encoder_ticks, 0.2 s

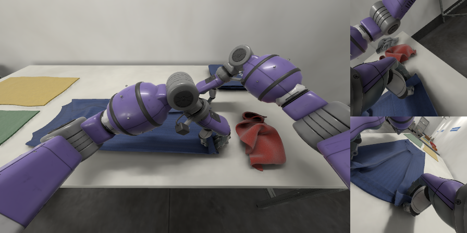R joints 105 32 -57 67 97 -83 -59, 610 -123 817, 0 0 -100, 3 100 0, 19, tips 16 35 122, 21 66 124, 4 70 124, -13 69 122. L joints 97 15 -65 109 73 -77 -9, 411 -119 816, 0 0 -100, 3 100 0, 19, tips 16 -34 122, 21 -67 124, 4 -71 124, -13 -70 122. Torso joints 277. Base. Head 0 46. Camera 205 0 1159, 70 0 -72, 0 -100 0
3244,2409,1403,2814,3147,1100,1379,19,16,35,122,21,66,124,4,70,124,-13,69,122,3150,2220,1314,3283,2880,1175,1948,19,16,-34,122,21,-67,124,4,-71,124,-13,-70,122,277,0,0,2048,2047,2570

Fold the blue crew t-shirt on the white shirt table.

3243,2406,1402,2814,3145,1102,1381,0,16,39,121,21,61,123,4,67,124,-13,65,122,3148,2225,1315,3285,2882,1175,1945,11,16,-39,121,21,-62,124,4,-67,124,-13,-65,122,276,0,0,2048,2046,2569
